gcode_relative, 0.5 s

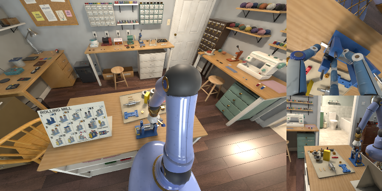R 361 -2 90, -1 -5 -100, -2 100 -5, 39, tips 0 -49 149, 15 8 147, -15 8 146. Base. Camera 20 137 784, 69 -12 -72, -17 -98 0

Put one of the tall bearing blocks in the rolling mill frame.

G91 G1 X2.2 Y3.7 Z20.1 A0.0 B0.0 C0.0 S36.2
M100 (index) -4.1 1.1 0.3
M100 (middle) 1.6 1.5 0.1
